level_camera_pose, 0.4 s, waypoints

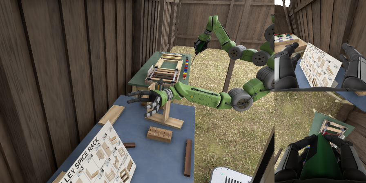R 538 354 1593, -22 94 26, -97 -20 -11, 18, tips 19 -16 145, 18 18 145, -18 18 145, -18 -18 145. L 14 400 703, -83 2 -55, -55 2 83, 118, tips 18 67 146, 18 -67 146, -18 -67 146, -18 67 147. Base. Camera 790, 1 43 90, 100 -3 0
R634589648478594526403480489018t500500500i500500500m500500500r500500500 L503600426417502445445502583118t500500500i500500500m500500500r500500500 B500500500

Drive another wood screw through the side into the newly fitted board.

R634588648478594526403480488003t498528484i501458473m501458474r501540476 L513620444411506454454506589118
